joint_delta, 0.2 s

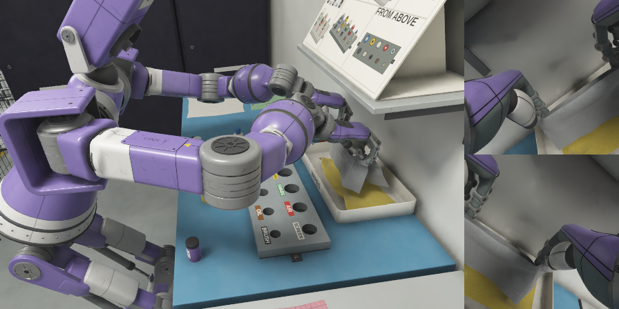R joints 119 32 -94 91 -145 61 -105, 688 -85 128, 31 1 -95, 95 2 31, 0, tips 9 63 118, 22 55 124, 4 75 124, -13 65 122. L joints 97 26 -59 87 27 -68 47, 702 75 131, 30 -3 -95, -95 10 -30, 0, tips 7 -46 121, 19 -47 125, 4 -61 124, -12 -51 122. Torso joints 358. Base. Camera 338 -757 597, 5 85 -52, 99 -11 -8

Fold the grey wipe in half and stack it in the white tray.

R524511510530541530485500t509512494i499490496m500496500r500500500 L517507512531527452494500t509487495i500514494m500500500r500500500 B500500500
